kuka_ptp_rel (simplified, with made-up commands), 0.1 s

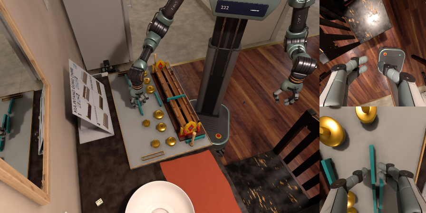R joints -2 31 75 32 -76 52, 386 -459 810, 0 0 -100, 50 -87 0, 21, tips 0 -20 145, 12 19 147, -12 18 147. L joints -12 18 124 17 -110 100, 341 299 968, 0 4 -100, 0 -100 -4, 23, tips 0 20 146, 12 -19 146, -12 -19 147. Torso joints 875. Base. Camera 1174 -163 1800, -62 -13 -77, -21 98 0

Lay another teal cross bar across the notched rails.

R: PTP_REL {A1 0.11, A2 -0.20, A3 -0.40, A4 -0.16, A5 0.27, A6 -0.17}
R: GRIP(21.4)
L: GRIP(23.4)
